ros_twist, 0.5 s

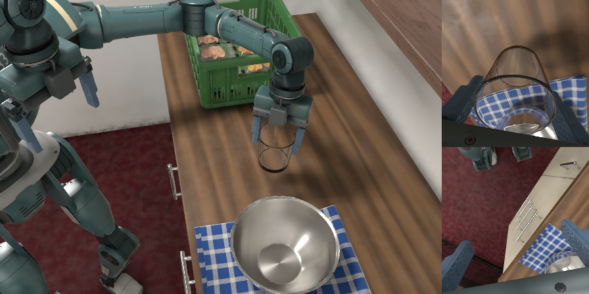R 285 47 1251, 0 0 -100, 0 100 0, 110. L 516 360 1048, 3 -18 -98, 97 23 -1, 79. Camera 748 -182 1701, -38 54 -75, 83 56 -1

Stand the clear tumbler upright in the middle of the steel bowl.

right_twist: {linear: {x: 0.000, y: 0.000, z: 0.000}, angular: {x: 0.00, y: 0.00, z: 0.00}}
right_gripper: {position: 0.110}
left_twist: {linear: {x: 0.101, y: -0.142, z: 0.104}, angular: {x: 0.00, y: 0.01, z: 0.11}}
left_gripper: {position: 0.071}
